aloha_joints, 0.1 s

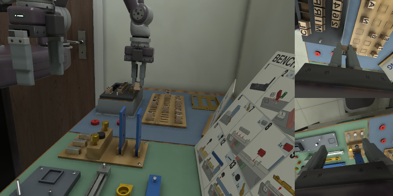R joints 10 -10 23 132 0 35 -10, 281 -226 199, 0 0 -100, -1 100 0, 94. L joints -13 22 25 101 5 32 -80, 421 95 120, -1 -4 -100, 100 1 -1, 16. Torso joints 701. Base. Camera 551 -617 292, -12 95 -30, 99 15 5
[-0.227, 0.377, 0.439, 1.761, 0.081, 0.566, -1.402, 0.17, 0.167, -0.182, 0.407, 2.309, 0.002, 0.611, -0.176, 1.00, 0.701, 0.000, 0.000, 0.000]

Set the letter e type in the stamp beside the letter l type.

[-0.169, 0.242, 0.501, 1.931, 0.135, 0.498, -1.511, 0.00, 0.166, -0.183, 0.407, 2.310, 0.001, 0.610, -0.174, 1.00, 0.701, 0.000, 0.000, 0.000]
